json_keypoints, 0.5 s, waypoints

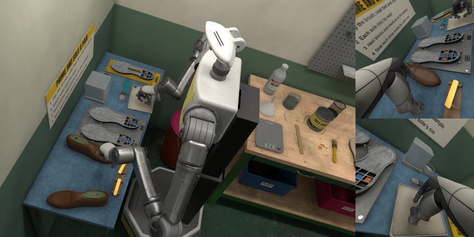R 333 -302 33, 0 1 -100, 96 -27 0, 4, tips 17 36 122, 19 66 124, 7 47 80, -10 44 71. L 393 173 103, -1 0 -100, -77 64 1, 45, tips 12 -9 132, 16 -93 134, 7 -47 80, -11 -43 71. Base. Camera 231 931 1439, -7 -64 -76, -95 -18 24
{"right": {"points": [332.6, -302.8, 152.8, 321.1, -298.8, 32.8, 344.1, -305.2, 32.7], "thumb": [17.3, 36.3, 122.3], "index": [18.9, 65.9, 123.6], "middle": [7.2, 46.9, 79.8], "ring": [-10.4, 43.9, 70.9]}, "left": {"points": [393.6, 172.2, 223.4, 368.0, 193.3, 103.6, 417.8, 151.8, 103.2], "thumb": [11.9, -9.0, 132.3], "index": [15.8, -93.0, 134.5], "middle": [6.7, -47.1, 80.0], "ring": [-10.7, -43.3, 71.1]}, "base": [0.0, 0.0, 0.000]}

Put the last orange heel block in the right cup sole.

{"right": {"points": [313.8, -379.7, 147.6, 302.4, -376.0, 27.6, 324.8, -383.9, 27.6], "thumb": [17.5, 36.5, 122.3], "index": [18.9, 65.8, 123.5], "middle": [7.1, 47.1, 79.0], "ring": [-10.4, 43.9, 71.0]}, "left": {"points": [393.4, 172.6, 223.2, 367.8, 193.9, 103.3, 418.2, 151.7, 103.0], "thumb": [11.9, -8.5, 132.7], "index": [16.2, -93.3, 135.1], "middle": [6.9, -47.1, 80.1], "ring": [-10.9, -43.3, 72.0]}, "base": [0.2, -0.2, 0.000]}
